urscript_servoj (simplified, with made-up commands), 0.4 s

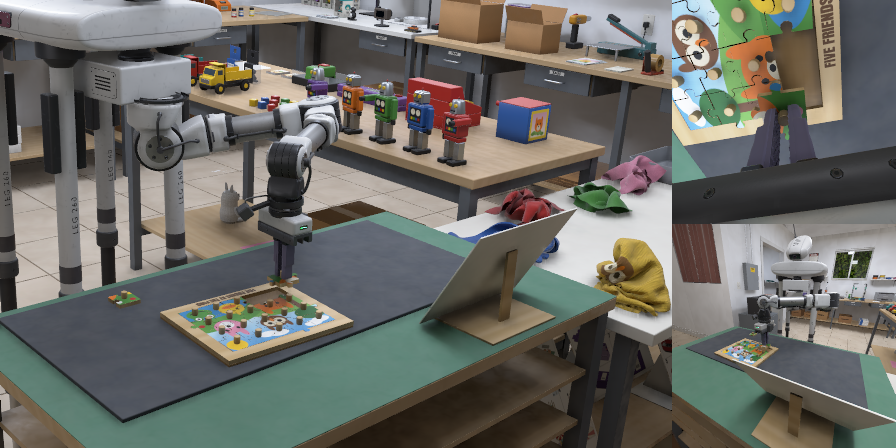R joints -52 100 87 118 80 88 34, 664 -55 76, 0 0 -100, -98 17 0, 10. Torso joints 620. Base. Camera 1732 -1289 750, -57 75 -33, 78 62 5
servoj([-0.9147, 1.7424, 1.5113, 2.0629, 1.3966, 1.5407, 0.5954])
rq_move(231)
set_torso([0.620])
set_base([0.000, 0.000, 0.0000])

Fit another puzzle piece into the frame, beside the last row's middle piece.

servoj([-0.8486, 1.7486, 1.5244, 2.1429, 1.3954, 1.5096, 0.3906])
rq_move(255)
